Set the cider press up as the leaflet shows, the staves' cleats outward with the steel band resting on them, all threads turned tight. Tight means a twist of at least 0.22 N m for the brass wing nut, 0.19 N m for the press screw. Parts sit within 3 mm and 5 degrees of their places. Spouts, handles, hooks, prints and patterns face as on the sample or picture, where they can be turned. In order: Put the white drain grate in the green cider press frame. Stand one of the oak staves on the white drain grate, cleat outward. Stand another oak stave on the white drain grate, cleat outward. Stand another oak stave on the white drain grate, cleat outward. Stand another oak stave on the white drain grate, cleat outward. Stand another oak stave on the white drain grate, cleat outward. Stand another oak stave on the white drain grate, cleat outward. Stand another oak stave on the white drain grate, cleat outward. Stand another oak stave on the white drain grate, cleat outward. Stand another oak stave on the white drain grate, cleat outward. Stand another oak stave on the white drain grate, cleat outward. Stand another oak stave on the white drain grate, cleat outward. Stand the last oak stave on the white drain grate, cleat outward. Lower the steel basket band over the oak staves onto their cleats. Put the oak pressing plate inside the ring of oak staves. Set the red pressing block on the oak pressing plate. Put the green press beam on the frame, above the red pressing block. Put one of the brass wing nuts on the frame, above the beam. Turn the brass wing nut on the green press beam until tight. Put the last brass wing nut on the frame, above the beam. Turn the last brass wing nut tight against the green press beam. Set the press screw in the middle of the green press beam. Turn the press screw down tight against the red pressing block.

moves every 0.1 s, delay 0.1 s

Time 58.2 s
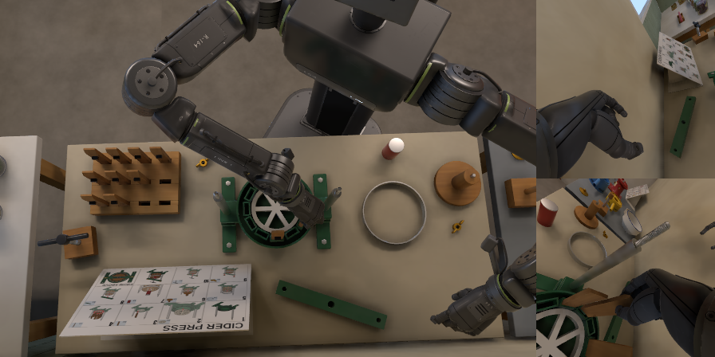C578 R520768284489598483593504462007t514533603i518553604m503552602r491533555l482533550e443696332 L583725232492599494576511564032t513491604i513430606m505464562r491466556l482468550e654711298

R500508502
R500508502
R500508502
R500508501
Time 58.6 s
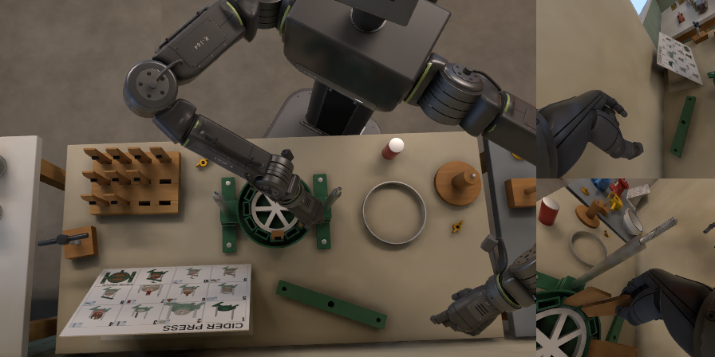C578 R520771284489598483593504462007t514533603i518553604m503552602r491533555l482533550e443698332 L583725232492599494576511564032t513491604i513430606m505464562r491466556l482468550e654711298

R500508501
R500508501
R500508502
R500508502
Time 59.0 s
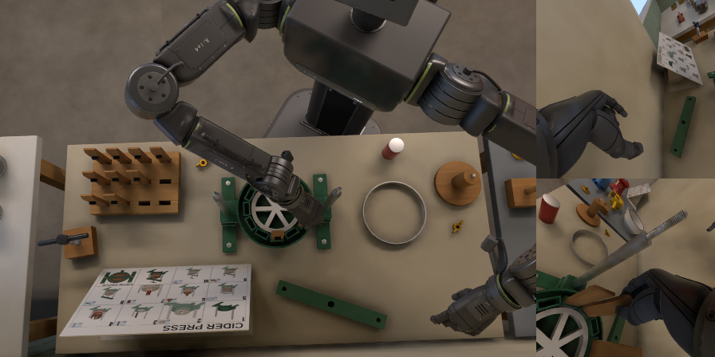C578 R520773284489598483593504462007t514533603i518553604m503552602r491533555l482533550e443700332 L583725232492599494576511564032t513491604i513430606m505464562r491466556l482468550e654711298

R500508501
R500508501
R500508501
R499509502
